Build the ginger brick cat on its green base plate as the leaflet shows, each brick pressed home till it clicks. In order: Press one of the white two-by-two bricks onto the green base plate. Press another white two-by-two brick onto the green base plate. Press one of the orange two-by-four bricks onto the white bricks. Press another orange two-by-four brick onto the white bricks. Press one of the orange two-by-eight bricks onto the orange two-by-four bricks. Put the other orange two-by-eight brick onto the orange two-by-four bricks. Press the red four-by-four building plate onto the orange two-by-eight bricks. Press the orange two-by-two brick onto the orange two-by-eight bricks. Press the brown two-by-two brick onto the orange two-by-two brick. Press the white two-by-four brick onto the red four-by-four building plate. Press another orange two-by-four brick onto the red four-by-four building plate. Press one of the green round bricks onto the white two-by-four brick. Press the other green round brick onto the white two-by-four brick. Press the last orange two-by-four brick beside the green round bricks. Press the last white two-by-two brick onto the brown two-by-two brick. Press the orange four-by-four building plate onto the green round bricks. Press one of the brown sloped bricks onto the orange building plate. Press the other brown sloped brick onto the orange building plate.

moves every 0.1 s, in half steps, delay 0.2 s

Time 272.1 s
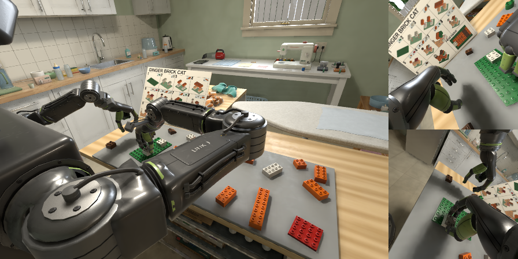C530 R447608400499600502428498570025t515524624i524564625m507565625r490543556l478541551e523557336 L419602433499600500435500424045t515483624i523424625m506423625r490460566l478461560e333579402

R497510498
L501498496
R501504498
hold
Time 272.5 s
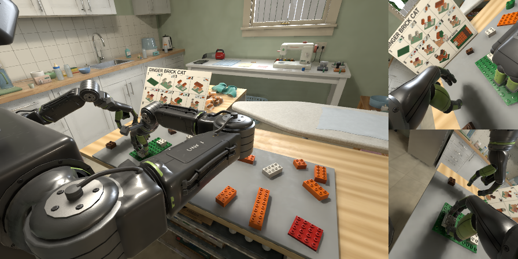C530 R440612402498600502426497567025t515524624i524564625m507565625r490543556l478541551e519560339 L419601433499600500435500424045t515483624i523424625m506423625r490460566l478461560e333579401

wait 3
L501498498
hold
hold
R506502495 L502498497
R509502494500502500500
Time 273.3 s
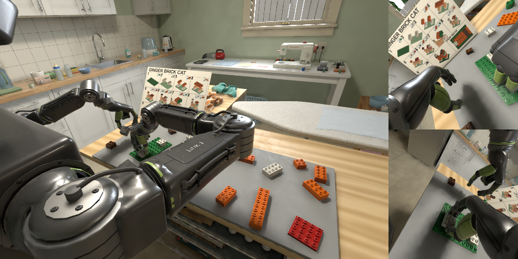C530 R440612402498600503426497567025t515524624i524564625m507564625r490543556l478541551e519560339 L419601433499600500435500424045t515483624i523424625m506423625r490460566l478461560e333579401

R507502497
R503504499
R498502499
hold
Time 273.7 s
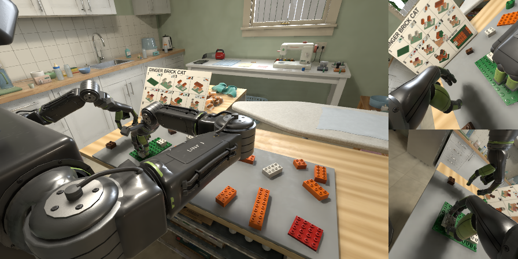C530 R441613402498600503427497568025t515524624i524564625m507564625r490543556l478541551e520560338 L419601433499600500435500424045t515483624i523424625m506423625r490460566l478461560e333579401

R498502496 L500498500
R500502493
R503502492
R505502493
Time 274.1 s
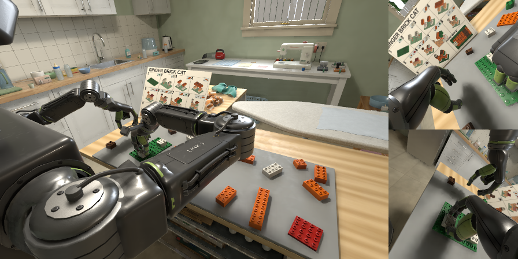C530 R441613402498600503427497568025t515524624i524564625m507564625r490543556l478541551e519560339 L419601433499600500435500424045t515483624i523424625m506423625r490460566l478461560e333579401

R503502495t506539484
R501504498
R499510497
R501514496
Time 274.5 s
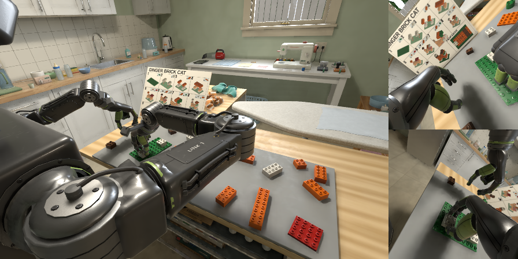C530 R441613402498600503427497568025t516524624i524564625m507564625r490543556l478541551e520560338 L419601434499600500435500424045t515483624i523424625m506423625r490460566l478461560e333579401

R501518496497500498500
R501518496495500497500
R502518497500500500500
R503520495504500505500
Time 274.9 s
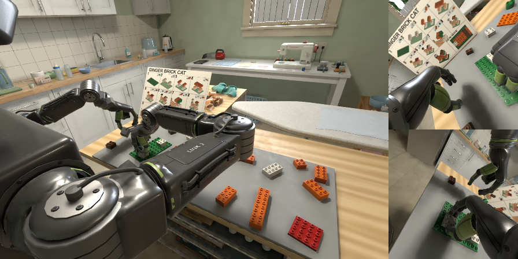C530 R441614402499600502427497568025t516524624i524564625m507564625r490543556l478541551e519561339 L419601433499600500435500424045t515483624i523424625m506423625r490460566l478461560e333579401

Rt504540484i497481493
R502520497497500498500
hold
hold
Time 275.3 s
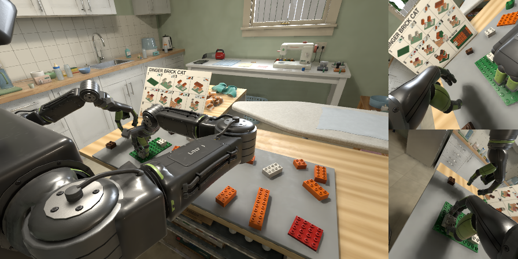C530 R441614402497600504427495568025t516524624i525564625m507564625r490543556l478541551e520562338 L419601433499600500435500424045t515483624i523424625m506423625r490460566l478461560e333579401

R503510495t502531489i497486495m499486494
R503504495t501511498i499495499m500495499
R502502497t500499500i500501500m500501500
R503500495t500497500i500503500m500503500
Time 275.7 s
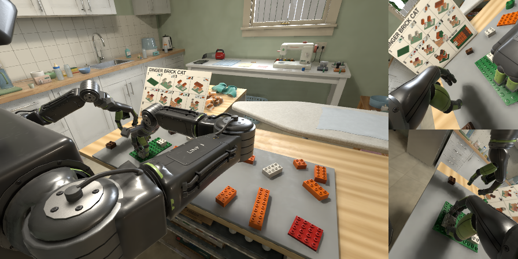C530 R441614402498600503426496568025t516523624i525564625m507564625r490543556l478541551e519561338 L419601433499600500435500424045t515483624i523424625m506423625r490460566l478461560e333579401

R502498494t500496500i500505500m500505500
R503490495t500492500i500512500m500512500r500498504l500500503
R505470496500502500500t500495500i499511500r500499504l500499503
R513452495500504500500t499498500i499507500m499507500r500498507l501498506e508468496
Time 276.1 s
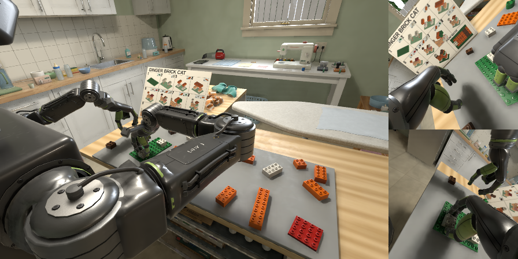C530 R441614402498600502426497568034t516519625i525568625m507568625r490543556l478541551e520561338 L419601434499600500435500424045t515483624i523424625m506423625r490460566l478461560e333579402

R542448488500510500500m499501500l500499503e526464477
R574454481500520500500t500496500i500505500m500505500r500500504e545472453 L503498495
R593472474499524502500t500485500i500516500m500516500r500500502l500500502e553484437 L518498488
R603488474500524500500r500500502 L537498482
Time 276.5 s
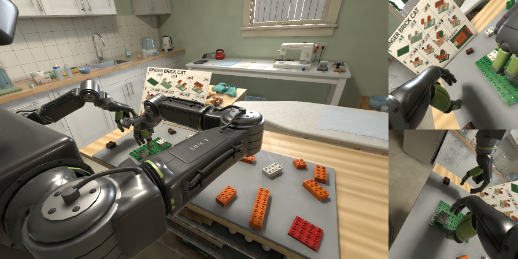C530 R448604401498600503431497572046t515516625i524577625m506577625r490541563l478540556e523555336 L419601434499600500435500424045t515483624i523424625m506423625r490460566l478461560e333579401

R603498474500524500500 L562500470501500498500
R603500474498524499500r500500502l501500502 L586502460501502498500
R603502474498524499500 L598502453
R601500473500524500500e531494427 L599500452
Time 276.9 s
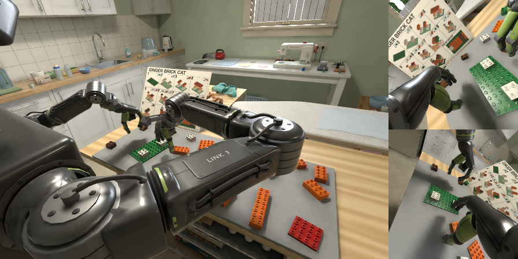C530 R470602395498600503446497584076t515501625i524593625m506593625r490541565l478540558e534554320 L429602429500600501435501424045t515483624i523424625m506423625r490460566l478461560e340582404

R603500474500526500500 L600500450501502498500
R601500473498524499500 L599502452503504499500
R600500474498524499500 L599502452
R600500474500524500500 L598502453501502498500
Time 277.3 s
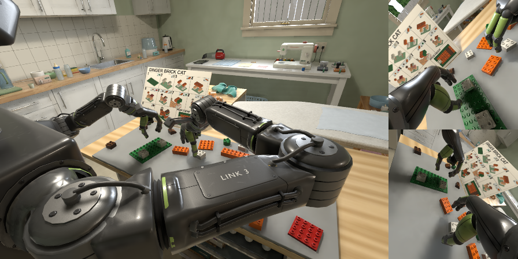C530 R493603390499600503463497593077t515501625i524593625m506593625r490541566l479540559e542553303 L452602418500600501434501425045t515483624i523424625m506423625r490460566l478461560e364587408

R602500476501524498500 L599502452e597496487
R602500476499526497500 L599502452502502497500e595490483
R600500474498526499500 L598502453e589478484
R597500475500524500500 L594504455501502498500e582470484
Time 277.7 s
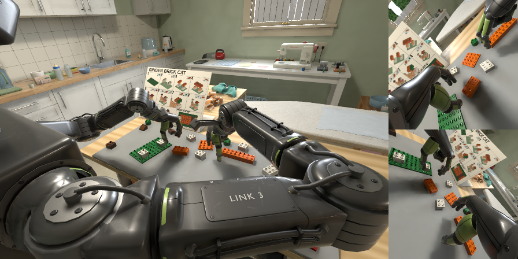C530 R516603384499600503481497598077t515501625i524593625m506593625r490541566l479540559e544554289 L474603408500600502433501426045t515483624i523424625m506423625r490460566l478461560e387588407

R599498476500524500500 L584504459501504498500e575478476
R596498477498524499500 L571510464e565492469
R585498479498522499500 L546514479e540500477
R570498483501518498500 L520514489
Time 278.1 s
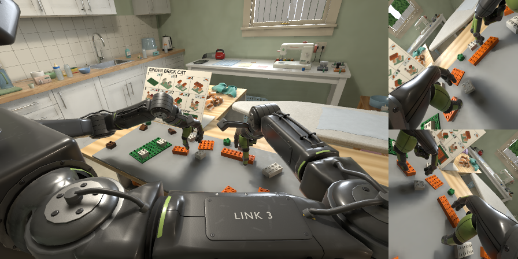C530 R539603379499600502500498600077t515501625i524593625m506593625r490541566l479540559e545554279 L495605399501600503431502427045t515483624i523424625m506423625r490460566l478461560e406583402

R552498488501512498500 L505508496
R532498493499508497500 L498502499
R513498495
R502498497500502500500
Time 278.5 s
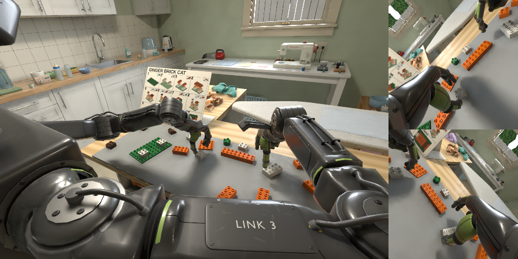C530 R554604375500600502512498599077t515501625i524593625m506593625r490541566l479540559e544554275 L500608396501600502431503427045t515483624i523424625m506423625r490460566l478461560e411583399

hold
hold
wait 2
R494494498 L494498501
hold
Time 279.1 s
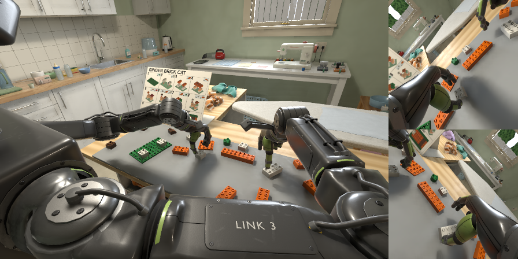C530 R555604375500600502513498599077t515501625i524593625m506593625r490541566l479540559e544554275 L500608396501600502431503427045t515483624i523424625m506423625r490460566l478461560e411583399

hold
R498498499
hold
R501498498
R511498495500504500500 L496510499501502498500
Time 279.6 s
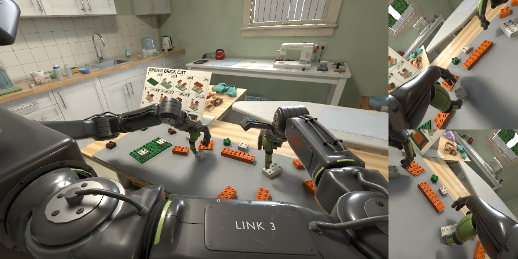C530 R555603375500600502513498599077t515501625i524593625m506593625r490541566l479540559e544554274 L499608397501600502431503427045t515483624i523424625m506423625r490460566l478461560e411583399

R527498492500508500500 L494522501
R553498486500514500500 L494526501500502500500t500491499i500504500m500504499r500500499l501500499
R577498480500518500500e501494498 L497522501t500497500i500502500m500503500r500501500l501500500
R591498478498522499500 L497514501t501488498i500506499m500506499r500500499l500500499
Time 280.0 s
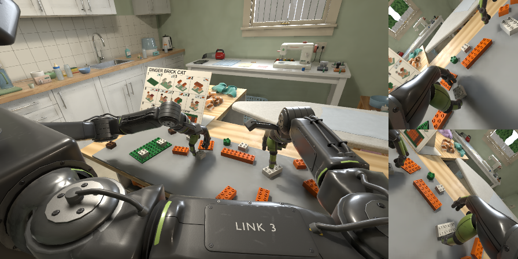C530 R560604373500600502518498598077t515501625i524593625m506593625r490541566l479540559e544554274 L499611397502600503431503428045t515483624i523424625m506423625r490460566l478461560e410585399

R595498478499524497500 L498508499t500498500i500504500m500504500r500500501l500500501
R594500477501522498500 L498504499t500497500i500504500m500504500
R591500478501522498500 Lt499504501i500503501m500504501
R582504479498522499500 L496500499i500504500m500504500
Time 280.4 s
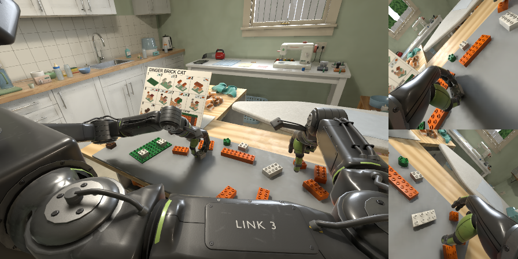C530 R580604368500600502534498594077t515501625i524593625m506593625r490541566l479540559e544554274 L499615397502600503430503428031t516475624i523429625m506429625r490460566l479461559e409587398

R565508484498516499500 Li500505500m500499500
R540510488501510498500 L496494499i500506500m500498500
R515512496 L496488499t500498500i500501500m500501500
R504506498 L490472500t501482496i499506498m500509497r500500498l500500498
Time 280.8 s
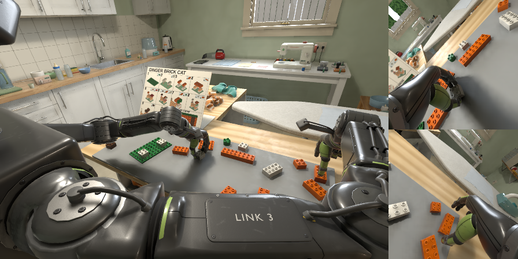C530 R597606364500600501546499589077t515501625i524593625m506593625r490541566l479540559e545555279 L499615397502600503430503428031t515478624i523433626m506431625r490460567l479461560e409587398

R498502499 L476458503t503468489i498513495m500516494r500500497l501500497
L447458507500498500500t505461484i498519493m499518492
L417464511t504464485r500500497l501499497
L399476516t504464485i498521492m499519492r500500497e424502533
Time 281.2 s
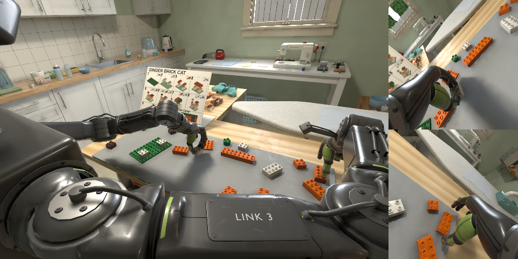C530 R599608364501600502547498588077t515501625i524593625m506593625r490541566l479540559e545556280 L497610397502600503430503428027t515475624i523434625m506433625r490460565l479461558e408585400

L397484516500498500500l500500498e416502530
L396488513r500500497l500500498e416504523
L397490512499498502500e413504517
L398490514t505463484i496519493r500499497l500499498
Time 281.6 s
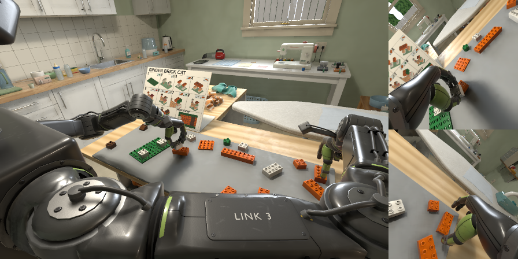C530 R599608364501600502547498588077t515501625i524593625m506593625r490541566l479540559e545556280 L474604401502600503431504427025t515474624i525435625m507434624r490460561l479460555e391586407

L397490516499498502500
L395492515r500499497l500499498
L399498513
L412516512499498502500
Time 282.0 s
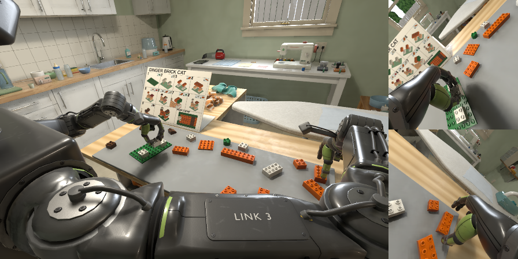C530 R599608364501600502547498588077t515501625i524593625m506593625r490541566l479540559e545556280 L452602404502600503432504426025t515474624i524434625m507434624r490459558l478459553e371586409

L430536510m499518493r500499499l500499499
L459544506
L484540501
L497528501r499498499
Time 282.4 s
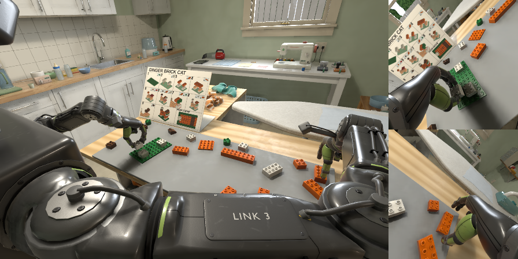C530 R599608364501600502547498588077t515501625i524593625m506593625r490541566l479540559e545556280 L434607406502600503433503426025t515474624i524434625m507434625r490458556l478458551e349586406

L500516500
L498506499
hold
L497504498
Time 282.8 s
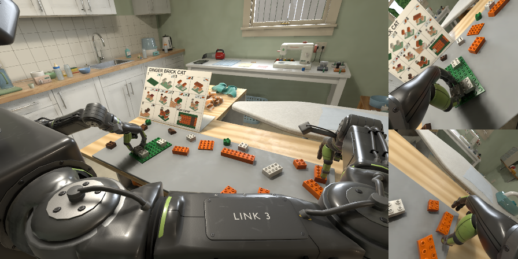C530 R599608364501600502547498588077t515501625i524593625m506593625r490541566l479540559e545556280 L434612407501600503433503426025t515474624i524435625m507434625r490457556l478458551e345588403

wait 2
L498500499
L501498498500498500500
L504498498500496500500
L506500499500496500500
